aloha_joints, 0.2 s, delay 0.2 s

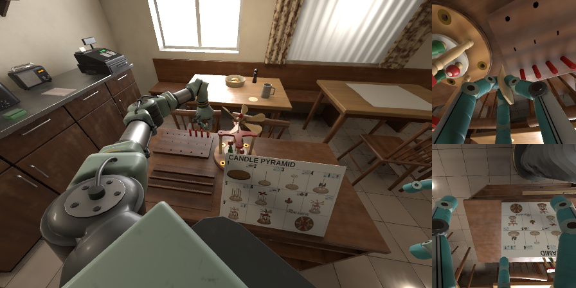R joints 105 45 -75 116 -120 137 114, 402 -205 391, 0 0 -100, 0 100 0, 142, tips 0 -82 147, 71 41 147, -71 41 147. L joints 73 57 -70 61 -130 101 100, 567 514 161, 11 -5 -99, -62 78 -11, 0, tips 0 9 148, 6 -5 146, -6 -5 146. Torso joints 449. Base. Head 40 44. Camera 90 54 669, 55 46 -69, 64 -77 0
[1.277, 0.996, -1.214, 1.068, -2.262, 1.770, 1.737, 0.00, 0.000, 0.009, 0.148, 0.006, -0.005, 0.146, -0.006, -0.005, 0.146, 1.835, 0.782, -1.308, 2.031, -2.098, 2.396, 1.997, 1.00, 0.000, -0.082, 0.147, 0.071, 0.041, 0.147, -0.071, 0.041, 0.147, 0.449, 0.000, 0.000, 0.000, 0.696, 0.762]

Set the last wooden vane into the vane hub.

[1.144, 1.141, -0.990, 1.278, -2.089, 1.613, 2.021, 0.00, 0.000, -0.003, 0.142, -0.005, 0.003, 0.138, 0.005, 0.003, 0.138, 1.835, 0.781, -1.309, 2.030, -2.098, 2.396, 1.996, 1.00, 0.000, -0.082, 0.147, 0.071, 0.041, 0.147, -0.071, 0.041, 0.147, 0.449, 0.000, 0.000, 0.000, 0.695, 0.762]
